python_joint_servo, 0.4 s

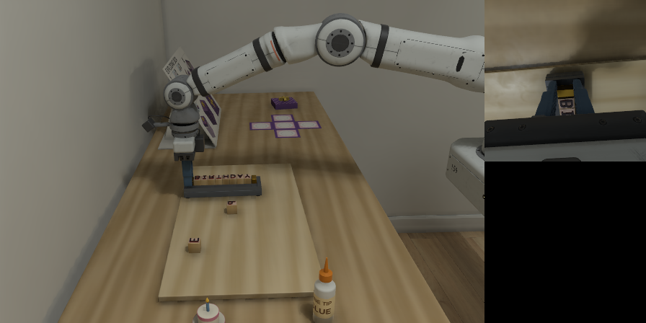R joints 10 72 42 0 65 -11, 793 -130 56, 0 -1 -100, 2 -100 1, 23. Torso joints 543. Base. Camera 644 884 543, 1 -92 -40, -100 0 -2
arm.servo_j([0.174, 1.263, 0.740, -0.007, 1.138, -0.194])
arm.gripper.move(0.023)
torso.move(0.543)
base.move(0.000, 0.000, 0.000)

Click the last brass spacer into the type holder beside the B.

arm.servo_j([0.173, 1.250, 0.753, -0.008, 1.137, -0.193])
arm.gripper.move(0.014)
